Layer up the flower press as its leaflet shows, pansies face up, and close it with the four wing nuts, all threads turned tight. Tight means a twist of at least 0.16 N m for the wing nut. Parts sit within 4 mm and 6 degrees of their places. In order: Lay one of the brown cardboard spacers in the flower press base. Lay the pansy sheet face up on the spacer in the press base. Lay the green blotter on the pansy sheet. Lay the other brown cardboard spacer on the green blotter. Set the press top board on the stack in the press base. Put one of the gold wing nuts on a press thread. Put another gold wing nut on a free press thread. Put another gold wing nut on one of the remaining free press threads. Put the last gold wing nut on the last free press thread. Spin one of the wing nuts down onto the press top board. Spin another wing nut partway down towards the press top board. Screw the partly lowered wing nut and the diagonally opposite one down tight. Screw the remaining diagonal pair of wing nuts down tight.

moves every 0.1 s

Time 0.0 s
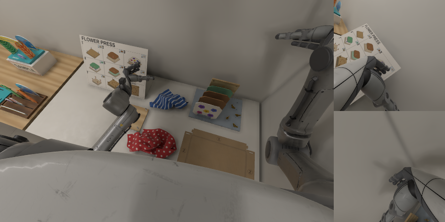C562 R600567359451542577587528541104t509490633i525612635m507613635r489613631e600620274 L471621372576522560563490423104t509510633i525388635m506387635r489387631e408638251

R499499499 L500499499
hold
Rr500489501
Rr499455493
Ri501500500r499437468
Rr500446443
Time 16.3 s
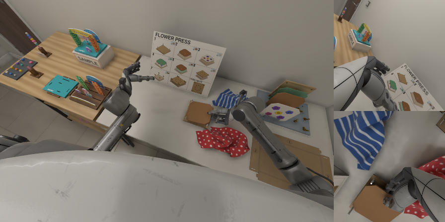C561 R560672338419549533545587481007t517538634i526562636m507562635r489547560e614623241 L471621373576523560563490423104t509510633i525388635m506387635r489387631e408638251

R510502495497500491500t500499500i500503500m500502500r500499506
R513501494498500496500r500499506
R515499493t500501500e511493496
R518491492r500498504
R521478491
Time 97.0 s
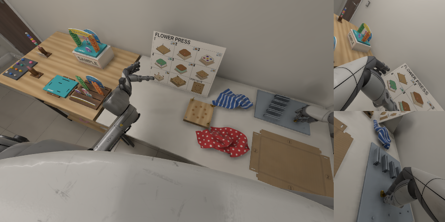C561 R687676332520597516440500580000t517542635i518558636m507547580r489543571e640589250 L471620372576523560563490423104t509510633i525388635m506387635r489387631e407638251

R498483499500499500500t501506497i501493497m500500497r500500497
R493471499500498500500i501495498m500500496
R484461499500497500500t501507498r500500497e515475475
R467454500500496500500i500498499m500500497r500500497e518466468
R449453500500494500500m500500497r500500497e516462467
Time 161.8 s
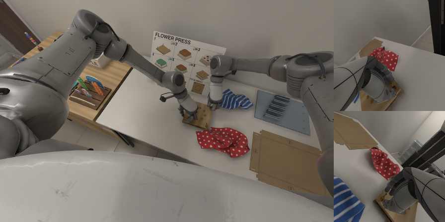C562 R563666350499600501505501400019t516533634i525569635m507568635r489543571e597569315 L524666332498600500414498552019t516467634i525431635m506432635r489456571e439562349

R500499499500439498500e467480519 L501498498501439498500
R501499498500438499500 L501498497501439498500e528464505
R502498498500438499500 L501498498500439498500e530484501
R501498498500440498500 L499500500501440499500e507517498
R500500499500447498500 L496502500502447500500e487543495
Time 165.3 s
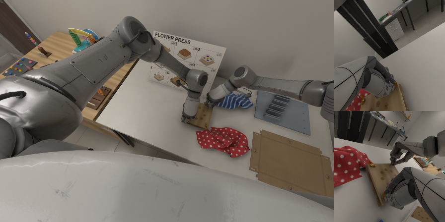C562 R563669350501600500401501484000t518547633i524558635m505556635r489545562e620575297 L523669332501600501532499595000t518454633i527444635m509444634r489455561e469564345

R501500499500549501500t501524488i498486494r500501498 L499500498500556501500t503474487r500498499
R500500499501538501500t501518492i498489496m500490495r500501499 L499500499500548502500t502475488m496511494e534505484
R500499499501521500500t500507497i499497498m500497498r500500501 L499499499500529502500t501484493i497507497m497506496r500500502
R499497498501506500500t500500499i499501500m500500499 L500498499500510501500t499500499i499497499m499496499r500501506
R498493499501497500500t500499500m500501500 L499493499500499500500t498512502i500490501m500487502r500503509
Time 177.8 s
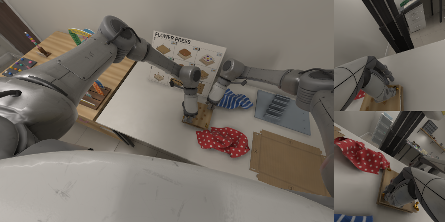C562 R563669349500600500439500420000t518548633i527557636m508558635r489547560e607576307 L524665332499600501476498597018t516466634i526432636m506432635r489457569e457565347

Rt503529485 L499499499500439498500
Rt503529485 L499499500500439498500
Rt503529484 L499499500500439498500
Rt503529484 L500499498500439498500
Rt503529484 L501499497500439498500e518463506
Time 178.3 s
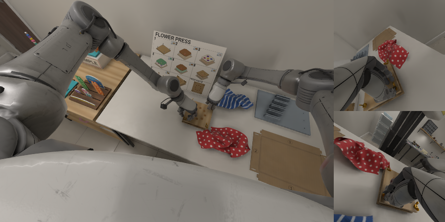C562 R564669349500600500439500421000t518547633i527557636m508558635r489547560e607576307 L524665332499600500402499521019t516467634i526432636m507432636r489456571e438557350

Rt503529484 L501498498500439498500
Rt503529484 L500499500501438499500e519498500
Rt503529484 L497501500502443500500e494533496
Rt503529484 L493504499501452501500e484551492
Rt503529484 L494504498501466501500e492539493
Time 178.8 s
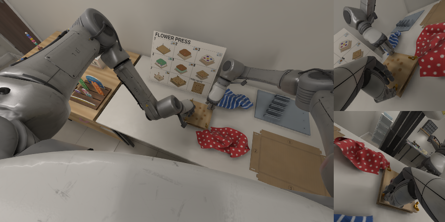C562 R563670350500600500439500420000t518547633i527557636m508558635r489547560e607576307 L524666332501600499424500435019t516467634i526432636m507432636r489456571e442561350

Rt503529484 L498502499502484501500e500519496
Rt504529484
Rt504529484
Rt504529484 L499499498
Rt504529484 L499503498500498500500
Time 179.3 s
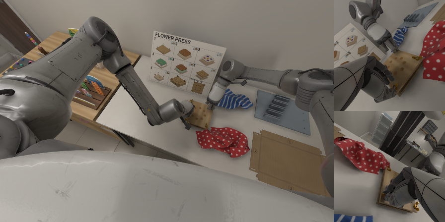C562 R563670350500600500439500420000t518547633i527557636m508558635r489547560e607576307 L523666332500600501434500425019t516467634i526432636m507432636r489456571e443566349

Rt504529484 L499510499500494500500
Rt504529484 L500511499500494500500t501496500i500505500m500504500
Rt504530484 L500506499t501494500i500506500m500506500
Rt504530484 Li500506500
Rt504529484 L499500500500501500500t501495500i500506500m500506500
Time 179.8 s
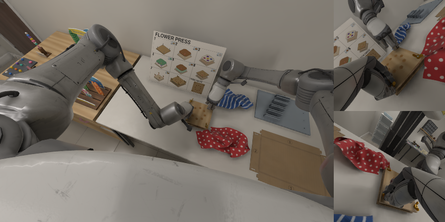C562 R563670350500600500439500420000t518547633i527557636m508558635r489547560e607576307 L523670332500600500439500421008t517462634i526438636m507437636r489456571e443571347

Rt504530484 L500500500500502500500t501495500i500506500m500506500
Rt504530484 L500499500500503500500t501495500i500507500m500506500e501496501
Rt504530484 L499499499500514500500t501494498i499504498m500503498e497489503
Rt504530484 L500500499500531499500t502482493i497509496m500507495r500500498e491480505
Rt504530484 L500500499500546499500t503472487i496514493m499512492r500500497
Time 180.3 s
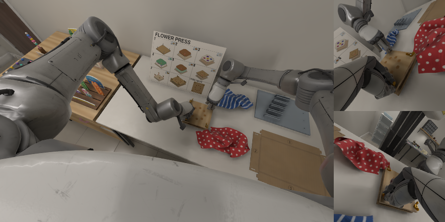C562 R564670350500600500439500421000t518547633i527557636m508558635r489547560e607576307 L524670332500600501417501444000t517456633i526441636m507443634r489456570e442566349

Rt504530484 L500500499500555500500t503470486i496516492r500500497
Rt504530484 L499500499500560500500t502477489i497516493m499510495r500500497
Rt504530484 L499500500499562500500t502476488r500500497
R500501499500506500500t504530484 L499500500499562500500t502476488i496516493m499511494r500500497
R500501499500516500500t504530484 L499501500500561500500t502476488r500500497
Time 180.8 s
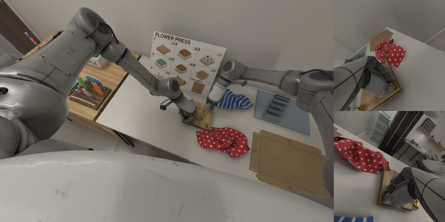C562 R564670350500600500437500422000t518548633i527557636m508558635r489547560e607576306 L524670332500600501407500537000t518453632i527442636m506445633r489456566e439561350

R500501499500528500500t504530484m498487493 L499501499500561500500t502476488r500499497
R501501499500538501500t505530484 L500500499500561501500t502476488r500499497
R501501499500544501500t505530484e531501473 L500500499499561501500t502476489i497517493r500499497
R501501499500546501500t505530484 L500500499499561501500t502476488r500499498
R501501499500546501500t505530484 L500500498500561500500t502476488
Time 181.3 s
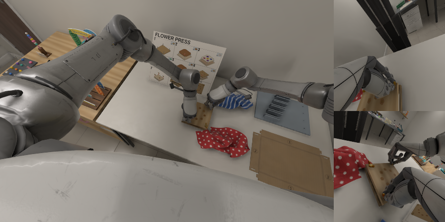C562 R563670350501600500401501486000t518548633i527556636m507559635r489547560e621576295 L523670332500600501503499600000t518454633i527442636m504446633r489455561e462564347

R501501499501546501500t505530484 L500500498500561500500t502476488r500499499e553510483
R500500499501542501500t505530484 L500500498500559501500t502476488
R500500499500535501500t505530484i496487494 L500500499500554501500t502476488e538506483
R500500499500524501500t502516494i498494498m499493497 L500500499500539501500t501487495i497508497m501505498
R499499499t500501500i500501500m500499500 L500499498500518501500t500501500i500501500m500500501
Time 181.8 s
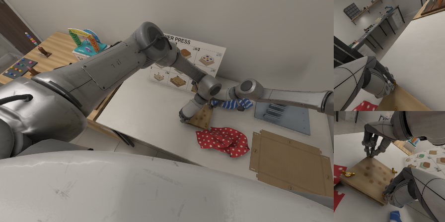C562 R564670350500600500411500545000t518547633i527556636m507559636r489547560e630571286 L523670332501600500579499562000t518454633i526441636m505446633r489454560e481565340

R498496499500500500500t500499500m500501500 L500495498500503501500i500499500m500499500
R498491499500495500500i500501500 L500491499500496500500t500501500
R499488499500487500500t500499499i500501500m500501499 L499489499500486500500t500501500i500499499m500499499
R499489499500474500500i500502500 L499490499500473500500t500502500m500499499
R498494499500460500500t499494501i499506500m500505500r500498504 L498494499500459500500t499506501i500494500m500494501r500501503
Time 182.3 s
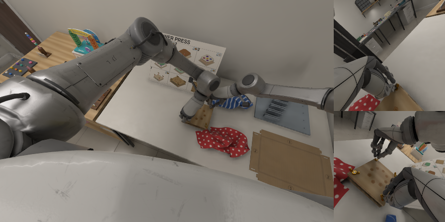C562 R563666350500600500402500518000t518545633i527559636m507561635r489547560e630570287 L523666332500600501559499581000t518456633i527440635m505444633r489454560e478563342

R497497500500448500500t498490501i499509499m500508500r500499505 L498497500500447499500t498510501i499491500m501489502r500501506
R497499500500442500500t498489501i499510500m500508500r500499506 L498500501499441499500t498510501m501490502r500501506
R497498500500439499500t499492500i500506500r500499506 L498500501499439499500i499496500m502493501r500501506
R498499499499439499500m499501500r501499505 L498499499500439499500r500501505
R498498498499439499500r501498504 L499498498500439498500m501498500r500501504
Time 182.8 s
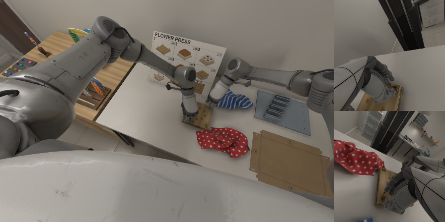C562 R563666349499600501436500423019t516534634i526569636m507569635r489544569e612574303 L523666332499600501458499591019t516466634i526431636m507432635r489456569e451566348

R498498498499439498500 L499499499500439498500
R499498498500439498500 L498499499500438499500
R500498499500438498500r500500501 L499499498500438499500
R500499499500438498500t500499501 L501499497500439498500e515464506
R500499499500439498500 L502498498501439498500
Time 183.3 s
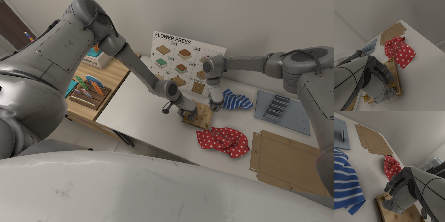C562 R564666349499600500541501409020t516533634i526569636m506569635r490543571e594567317 L524666331500600499400500501019t516467634i526431636m507431635r489456571e441554350

R501499498500439499500e477475515 L500498500501439499500e526492501
R501499499500443499500 L498500500502443500500e499527497
R499500499500452498500 L494504498502451501500e484551493
R498501499500467499500 L494504498501466501500e488542493
R499501499500485499500 L496502499501484501500e497522495
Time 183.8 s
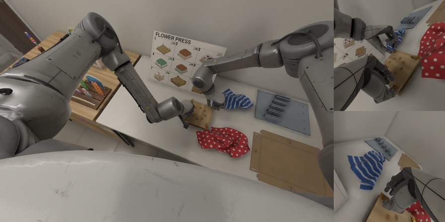C562 R564666349500600500594500466020t516532635i526569636m506569635r489543571e587556322 L523666332501600499430500429019t516467634i526431636m507431635r489456571e443563349

hold
R501499499500500500500 L501500498
L501500498501500500500
hold
R499499499
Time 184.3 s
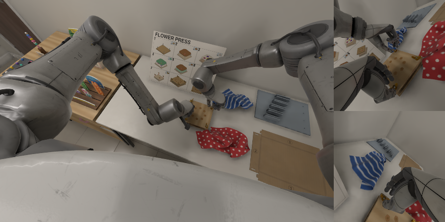C562 R564666349500600500595500469020t516532635i526569636m506569635r489543571e586555322 L523666332500600500433500426019t516467634i526431636m507431635r489456571e443565349

R500503499 L499503499500497500500
R500510498500499500500 L500510499500493500500
R500511498t501505500i499495500m500497500 L500511499500493500500t500498501i500504500m500503501
R500506499t501506500i499494500m500496500 L500506500500496500500t501496501i500506500m500504501
R500501499501501500500t501506500i500494500m500495500 Lm500505500
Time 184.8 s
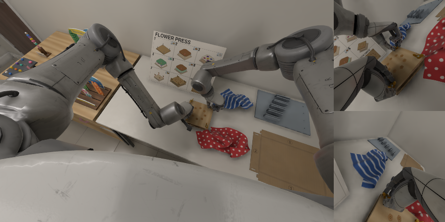C562 R564670349500600500595500470012t516537635i525564636m506566635r489543571e585558322 L523670332500600500439500421013t516464635i526435636m507434636r489456571e443570347

Rt501506500i500494500m500495500 L500500499500501500500t501494500i500506500m500506500
R500499499500502500500t501505500i500494500m500495500 L500499499500502500500t501494500i500506500m500506500
R500499499500503500500t501505500m500495500 L500499499501504500500t501494500i500506500m500506500
R500500499500512500500t500500499i500499499m500495500 L500499499500510500500t500499499i500501499m500506499e498490503
R500500499500526500500t501504499i499496499m500499500 L499500499500520500500t501492497i499505498m500504498
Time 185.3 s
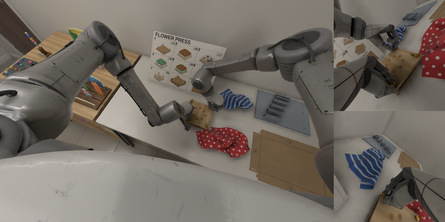C562 R564670349500600500590500457005t517539635i526560636m507560636r489543571e586559322 L523670332500600500430500428004t517461635i526439636m507441636r489456571e443569348

R499500500500541500500t501510497i499493498m500497498r500500499 L500500499500532500500t502481493i497510496m499508495r500500498e492480505
R499500499500552500500t501512497m500496497r500500497 L500499499500542500500t503475490i497514495m499509494r500500497
R499500499500558501500t501511497m500492496 L500499499499548500500t503475490i496516494r500500497
R499501499501561501500t501509497i499498499m499489495r500500497 L500500499499550500500t502480491i497515494m500507496r500500497
R500501499501562501500t500509497r500501498 L500500499499551500500t502478490i496516494m500508496r500500497
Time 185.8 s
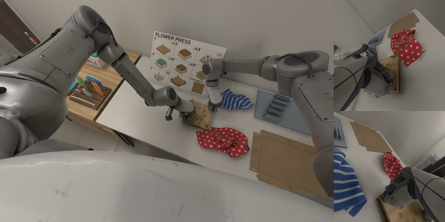C562 R564670349501600500525500403000t517544634i526556635m508563636r490543568e592570317 L524670332500600501400500491000t518453633i525439636m506446633r489456567e439560350

R500501499500562501500t501511496i499495498m499492496r500501498 L500500499500551500500t502477489i497517493r500500497
R501501499500562501500t501512496r500501498 L500500499500551500500t502476488m499509496r500499497
R501501500500562501500t501513495i499494498m499491496 L500501498499550500500t503474487i497518492m498509495r500499497e516517497
R502501500501557501500t501512496 L500501498499546500500t503473487m498510495r500499497
R502501500501549501500t501512495m498488495r500500499 L500500499499538500500t503473487i495518492m499509495
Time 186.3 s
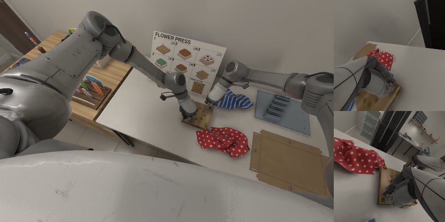C562 R563669349501600500421501439000t518547633i526554635m508565637r489545566e611577304 L523670332500600501436499577000t518454633i528440636m505448632r489455562e444563349

R502501500500535501500t501513495i498495498m498487494 L500500499499526500500t503473487r500499498
R502501500500517501500t501514494i498495497m498485493r500500498 L500500498499513500500t503473486m500507496
R501501500t501516493i498494497 Lt503472486m499506496r500499499
Rt501516493i498493497 Lt503472486
Rt501517492i498492497m499483492r500501499 Lt503472486i496519492
